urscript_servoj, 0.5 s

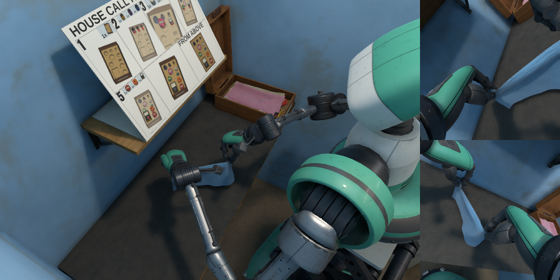R joints 58 10 -71 114 19 -98 80, 404 119 131, -2 17 -98, 100 6 -1, 0, tips 13 37 126, 24 49 125, 8 53 126, -10 43 56, -22 42 51. L joints 7 48 0 121 47 -58 -11, 509 274 122, 30 6 -95, -82 52 -22, 0, tips 14 -38 125, 24 -49 125, 7 -50 125, -10 -43 56, -22 -42 51. Torso joints 236. Base. Camera 28 568 912, 47 -45 -76, -72 -70 -3
servoj([1.0047, 0.1803, -1.2452, 1.9856, 0.3334, -1.7082, 1.3980]) # right
rq_move(255) # right
set_thumb([0.013, 0.037, 0.126]) # right
set_index([0.024, 0.049, 0.125]) # right
set_middle([0.008, 0.053, 0.126]) # right
set_ring([-0.010, 0.043, 0.056]) # right
set_little([-0.022, 0.042, 0.051]) # right
servoj([0.1160, 0.8303, -0.0056, 2.1164, 0.8273, -1.0163, -0.1855]) # left
rq_move(255) # left
set_thumb([0.014, -0.038, 0.125]) # left
set_index([0.024, -0.049, 0.125]) # left
set_middle([0.007, -0.050, 0.125]) # left
set_ring([-0.010, -0.043, 0.056]) # left
set_little([-0.022, -0.042, 0.051]) # left
set_torso([0.236])
set_base([0.000, 0.000, 0.0000])

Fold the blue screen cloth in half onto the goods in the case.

servoj([0.9341, 0.1549, -1.1962, 1.9863, 0.2689, -1.7276, 1.3358]) # right
set_thumb([0.017, 0.060, 0.117]) # right
set_index([0.021, 0.039, 0.122]) # right
set_middle([0.006, 0.042, 0.121]) # right
set_ring([-0.011, 0.043, 0.056]) # right
servoj([0.1154, 0.8300, -0.0058, 2.1157, 0.8268, -1.0152, -0.1865]) # left
set_thumb([0.017, -0.059, 0.117]) # left
set_index([0.021, -0.039, 0.121]) # left
set_middle([0.006, -0.042, 0.121]) # left
set_little([-0.021, -0.042, 0.051]) # left
set_base([0.000, 0.000, 0.0002])
